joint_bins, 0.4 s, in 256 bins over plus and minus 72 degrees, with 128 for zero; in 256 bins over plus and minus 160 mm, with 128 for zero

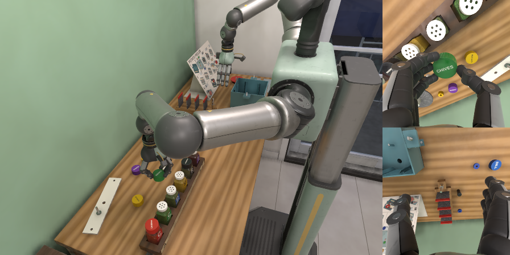R joints -19 129 23 131 -64 26 61, 400 -335 270, 1 0 -100, 0 100 0, 126, tips 0 -75 145, 23 74 147, 0 74 147, -23 74 147. L joints 115 55 -122 111 -75 10 13, 486 320 165, 0 0 -100, 65 76 0, 40, tips 0 27 144, 23 -20 145, 0 -31 147, -23 -21 146. Torso joints 788. Base. Camera 93 856 859, 33 -73 -60, -93 -37 -5

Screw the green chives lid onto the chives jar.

128 128 128 128 128 128 128 255 128 128 128 128 128 128 128 128 128 128 128 128 129 138 130 132 123 125 203 51 128 128 128 128 128 128 128 128 128 128 128 128 127 128 128 128
